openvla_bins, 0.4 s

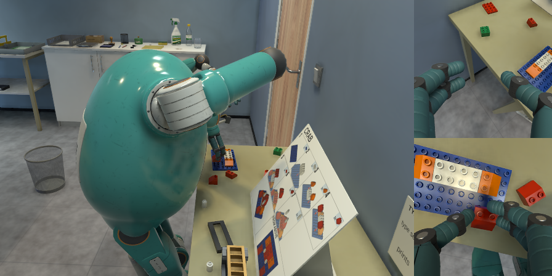R 42 58 1211, 27 87 40, 31 32 -90, 20, tips 0 -19 145, 12 13 144, -12 23 147. L 113 -158 1406, 59 79 -16, -63 33 -71, 45, tips 0 31 146, 12 -31 146, -12 -30 147. Base. Camera 1422, 2 -90 -43

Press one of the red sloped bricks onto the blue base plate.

129 137 133 128 128 128 9 128 128 128 128 128 128 128 128 128 128 128 128 128 128 128 91 128 128 128 128 128 128 128 128 128 128 128 128
